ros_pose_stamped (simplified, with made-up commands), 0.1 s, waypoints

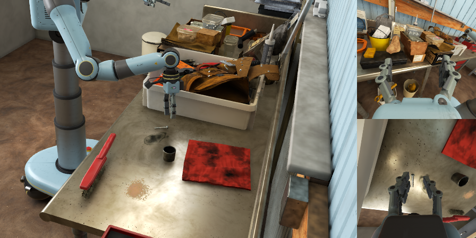R 491 -493 67, 7 -21 -97, 18 -96 22, 34. L 500 538 186, 64 -76 -7, -74 -64 21, 104. Camera 335 -1836 931, 11 83 -55, 99 -8 8
right_pose: {position: {x: 0.4910, y: -0.4933, z: 0.0669}, orientation: {x: 0.989, y: 0.092, z: 0.024, w: 0.109}}
right_gripper: {position: 0.0344}
left_pose: {position: {x: 0.5002, y: 0.5379, z: 0.1855}, orientation: {x: 0.692, y: -0.237, z: 0.585, w: 0.351}}
left_gripper: {position: 0.1040}

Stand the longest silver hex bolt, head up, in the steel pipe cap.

right_pose: {position: {x: 0.4915, y: -0.4942, z: 0.0551}, orientation: {x: 0.993, y: 0.049, z: 0.014, w: 0.102}}
left_pose: {position: {x: 0.5004, y: 0.5379, z: 0.1854}, orientation: {x: 0.692, y: -0.237, z: 0.585, w: 0.351}}
